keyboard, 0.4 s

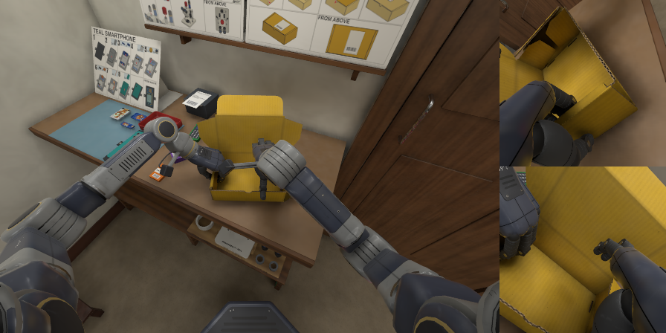R 31 476 371, -1 100 10, -9 -10 99, 96, tips 15 -36 106, 21 130 107, 4 130 108, -13 131 105, -30 124 84. L -116 561 414, 1 100 7, -100 1 3, 3, tips 16 -42 121, 21 -59 124, 4 -60 123, -13 -60 121, -27 -61 108. Base. Head 0 50. Camera 586, 0 77 64, 100 0 0

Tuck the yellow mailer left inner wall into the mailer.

R> d24 f37 w10 k2 e6 thumb 0 2 2 index 1 -2 2 middle 0 -2 2 ring 0 -2 2 little 0 -1 2 L> x3
